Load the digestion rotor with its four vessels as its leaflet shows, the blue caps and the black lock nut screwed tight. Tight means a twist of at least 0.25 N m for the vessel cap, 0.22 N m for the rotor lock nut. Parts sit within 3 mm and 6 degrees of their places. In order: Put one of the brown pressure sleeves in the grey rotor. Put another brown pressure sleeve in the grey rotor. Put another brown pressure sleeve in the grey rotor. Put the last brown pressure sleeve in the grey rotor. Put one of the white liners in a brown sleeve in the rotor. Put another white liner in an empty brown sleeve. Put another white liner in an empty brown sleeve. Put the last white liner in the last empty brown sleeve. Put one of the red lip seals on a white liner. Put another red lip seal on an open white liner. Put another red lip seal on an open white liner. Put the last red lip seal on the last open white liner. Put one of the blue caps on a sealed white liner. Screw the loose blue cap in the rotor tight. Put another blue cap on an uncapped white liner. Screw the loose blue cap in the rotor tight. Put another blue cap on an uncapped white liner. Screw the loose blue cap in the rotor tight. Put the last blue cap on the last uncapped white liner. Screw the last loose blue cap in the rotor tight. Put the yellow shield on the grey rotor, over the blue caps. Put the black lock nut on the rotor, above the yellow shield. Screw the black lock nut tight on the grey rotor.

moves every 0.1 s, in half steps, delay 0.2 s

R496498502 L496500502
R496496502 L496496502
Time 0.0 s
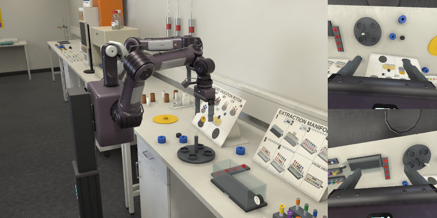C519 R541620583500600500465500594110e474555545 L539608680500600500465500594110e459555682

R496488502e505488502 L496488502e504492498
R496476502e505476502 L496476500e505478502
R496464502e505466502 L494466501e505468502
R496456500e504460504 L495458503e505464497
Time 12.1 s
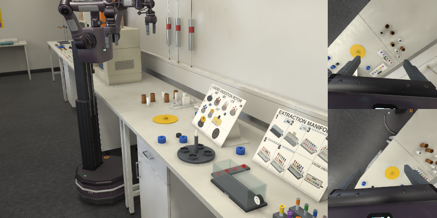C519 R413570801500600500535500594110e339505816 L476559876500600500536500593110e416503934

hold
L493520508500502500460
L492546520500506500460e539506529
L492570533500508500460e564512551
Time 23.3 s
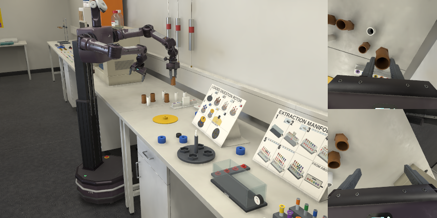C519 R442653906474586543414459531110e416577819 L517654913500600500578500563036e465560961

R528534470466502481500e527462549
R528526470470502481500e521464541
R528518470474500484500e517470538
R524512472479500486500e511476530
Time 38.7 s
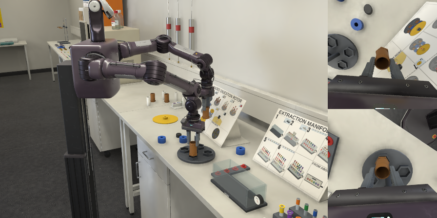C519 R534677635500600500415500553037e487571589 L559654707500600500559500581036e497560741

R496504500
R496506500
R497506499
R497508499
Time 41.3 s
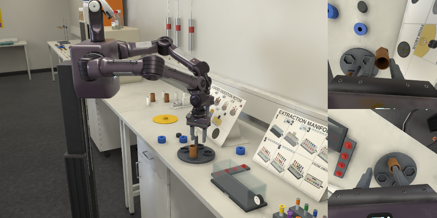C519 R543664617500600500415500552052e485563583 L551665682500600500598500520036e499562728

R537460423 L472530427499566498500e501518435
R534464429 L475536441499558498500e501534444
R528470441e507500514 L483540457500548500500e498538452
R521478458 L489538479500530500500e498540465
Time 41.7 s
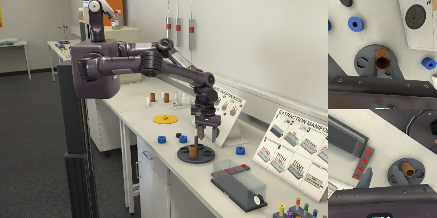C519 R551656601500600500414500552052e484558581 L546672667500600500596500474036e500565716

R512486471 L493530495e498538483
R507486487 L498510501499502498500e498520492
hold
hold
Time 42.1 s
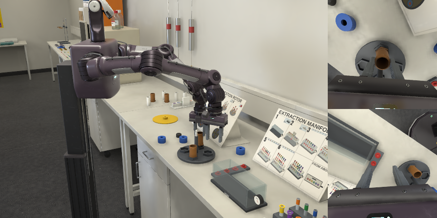C519 R555654595500600500414500552052e484558582 L546678665500600500594500465036e499571712

R494498501
hold
L494500501
L492502502500502500500
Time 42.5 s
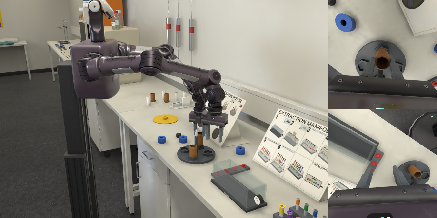C519 R554654595500600500414500552052e484558582 L545678665500600500594500465036e499571713

L494502501
L495502503
L496504502
L497506504
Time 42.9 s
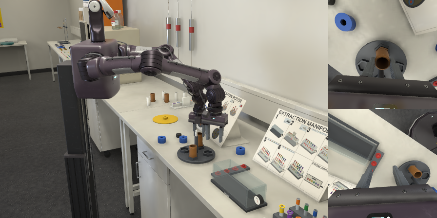C519 R555654595500600500414500552052e484558582 L545679665500600500593500464036e499571713

L497506504
L496506502
L496508502
L496508502
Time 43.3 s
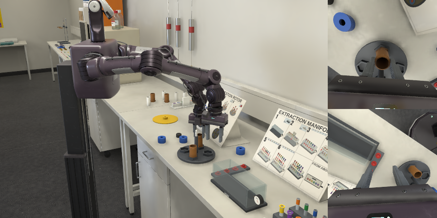C519 R555654595500600500414500552052e484558582 L545681665500600500593500464036e499573712

L496506502
L496506502500500500516
hold
hold
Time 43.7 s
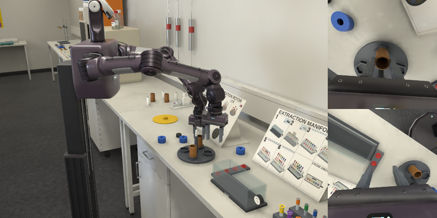C519 R555654595500600500414500552052e484558582 L545683665500600500593500464036e499574711

hold
hold
hold
hold
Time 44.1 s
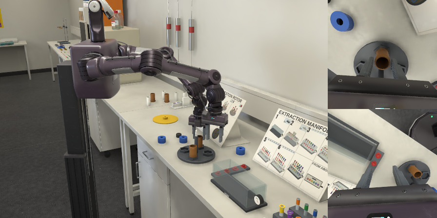C519 R554654595500600500414500552052e484558582 L545683665500600500593500464052e499574711

hold
hold
L496498504
L496498506
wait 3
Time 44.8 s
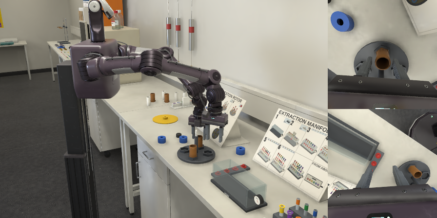C519 R554654595500600500414500552052e484558582 L545683665500600500593500464052e499574712

L496478502
L491458500
L470448497
L443450493
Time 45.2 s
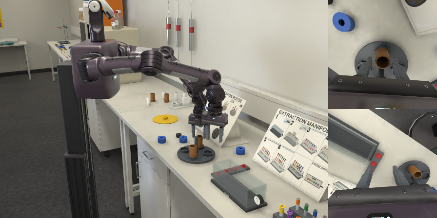C519 R555654595500600500414500552052e484558582 L544678665500600500593500464052e499571713

L417462486
L402476475e500484518
L407484466e499486494
L421486459e500496482
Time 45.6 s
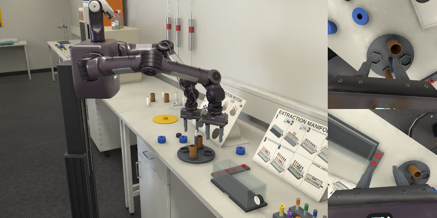C519 R554654596500600500414500552052e484559582 L528670661501600500593499464052e500565720

L441490463e500500478
L459496476e500502482
L481496489e500504491
L493498499
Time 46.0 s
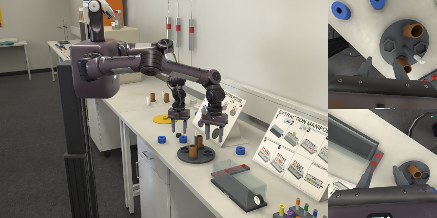C519 R554654595500600500414500552052e484558582 L515668653500600500593500464052e499563717

hold
hold
L496498502 B500501500
B496507500
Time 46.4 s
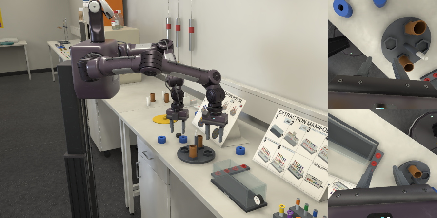C519 R555654595500600500414500552052e484559582 L515668653500600500593500464052e499564717

B489518500
B482531500
B477541500
B473548500
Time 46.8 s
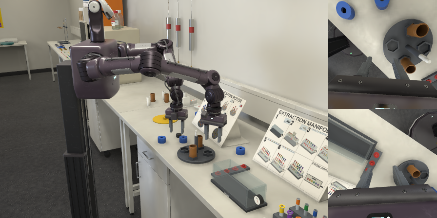C519 R552655601500600500415499552052e480558589 L512668659500600501593501464052e496564725

B471551500
B472550499
B475544499
B480535500
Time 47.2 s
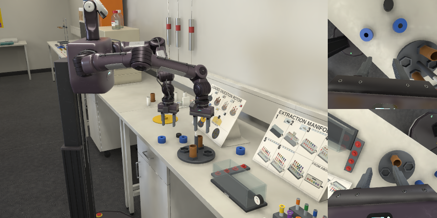C519 R540653627500600499414501552052e470559612 L500668685500600500593500464052e486564748

B486525500
B494512500
B496507500
B492513500
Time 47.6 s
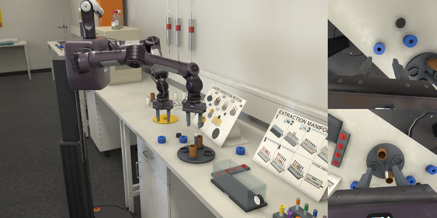C519 R535654639500600499415500552052e465559625 L495668697500600500593500464052e480564759

B485526499
B478538500
B473547501
B471551501
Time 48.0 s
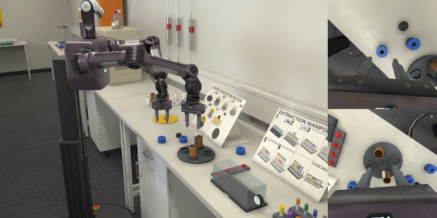C519 R531655646500600501415499552052e459558635 L491668704500600501593501463052e476564771

B471550500
B474546499
B479538499
B485527500
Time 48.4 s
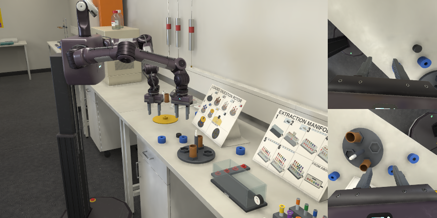C519 R519653673500600499414501552052e449559658 L479668731500600500593500464052e465564793

B491515500
B496507500
B494511500
B487523500
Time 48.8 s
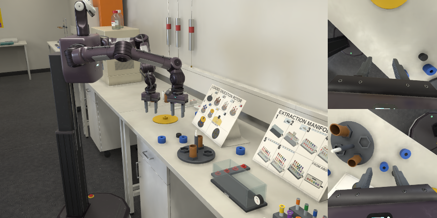C519 R516654680500600499415500552052e446559667 L476668738500600500593500464052e461564801

B480535500
B475544500
B471550500
B470551500
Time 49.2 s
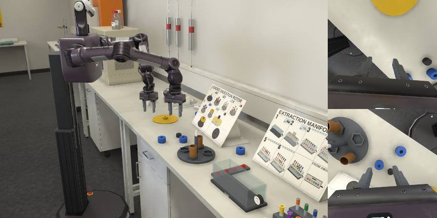C519 R510654693500600500415500552052e439558680 L470668751500600501593500463052e455563817

B473547500
R500506487 B477541500
B482532499
B489520500
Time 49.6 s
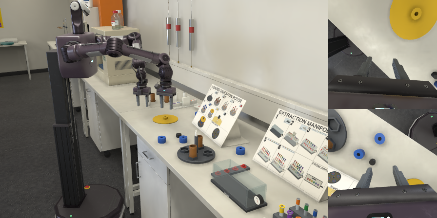C519 R499653717500600499415500552052e429559703 L459668775500600500593500464052e445564838

B495508500
B496508500
B491519500
B485534500
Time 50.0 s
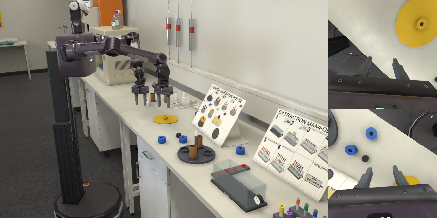C519 R497654723500600500415500552052e426559710 L457668780500600500593500464052e442564844

B480545500
B477552500
B475554501
B476551501
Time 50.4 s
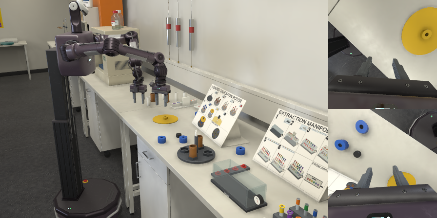C519 R490654741500600500415500552052e420558728 L451668799500600500593500463052e436563865

B480544500
B485534499
B490522499
B496509500
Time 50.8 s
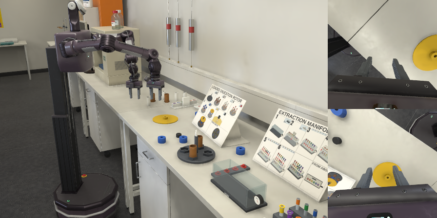C519 R483654763500600499415500552052e413559749 L443668821500600500593500464052e429564883

B500508501
B501518501
B500532499
B500543500
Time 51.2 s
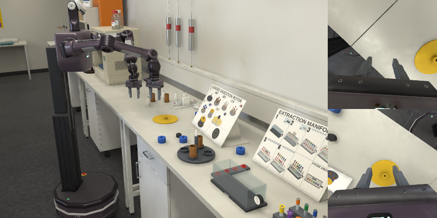C519 R483655766500600500415500552052e412559755 L443668824500600501593500464052e428564889

B500551501
B499555501
B499555500
B500550500
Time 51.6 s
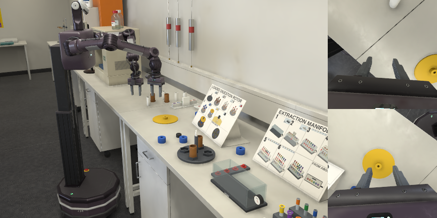C519 R485653794500600499414500552052e414558776 L445668851500600500593500464052e430564912

B500542500
B500531500
B500519500
B501508500
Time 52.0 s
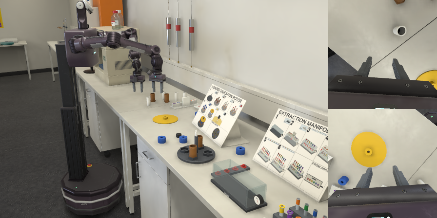C519 R487654809500600499415500552052e416559794 L447668866500600500593500464052e432564929

B505509500
B512519500
B520532500
B525542500
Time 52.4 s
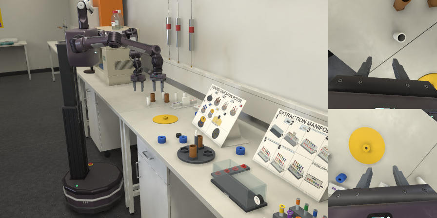C519 R489654812500600501415500552052e419559800 L450668870501600501593500463052e435564935

B529549500
B530551500
B528548500
B524541500
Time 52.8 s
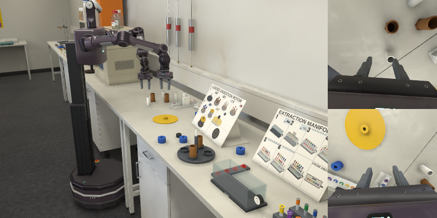C519 R504654834500600499414500552052e433559820 L465668891500600500593500464052e449564955

B519532500
B512521500
hold
hold
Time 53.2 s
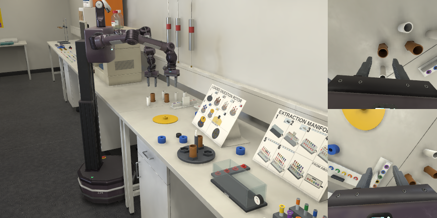C519 R514654847500600499415500552052e442558832 L474668904500600500593500464052e459564968

hold
hold
hold
hold
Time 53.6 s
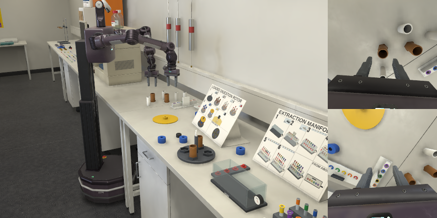C519 R513654845500600500415500552052e442558832 L473668903500600501593500464052e459564968

hold
hold
hold
hold
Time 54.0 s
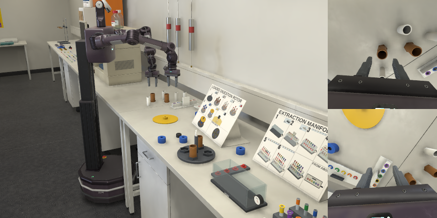C519 R514654847500600500414500552052e443559833 L474668904500600500593500464052e459564968

L496512497500500500510
L496528497
L496540497
L497544499
